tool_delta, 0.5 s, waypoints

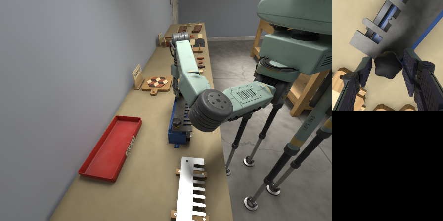R 45 433 663, 0 100 0, -90 0 -44, 47. Base. Camera 565, -5 65 76, 100 8 0

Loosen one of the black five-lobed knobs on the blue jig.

R500500500500500500461 B500500500
